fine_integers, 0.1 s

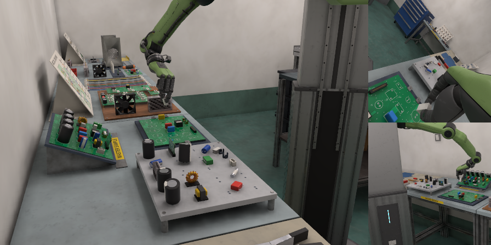R 58 -594 103, 28 -3 -96, 67 72 17, 2, tips 17 34 124, 18 57 125, 6 45 62, -10 43 56. Base. Camera 1176 -261 414, -92 -21 -33, -22 98 -2
5802,-59355,10278,10693,26595,1081,222,1748,3411,12379,1769,5721,12524,637,4545,6233,-985,4316,5588,0,0,0

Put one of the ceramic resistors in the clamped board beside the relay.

5821,-59382,10347,10682,26604,1088,0,1817,5195,11691,1983,3871,11735,637,4547,6223,-984,4324,5591,3,0,-1014
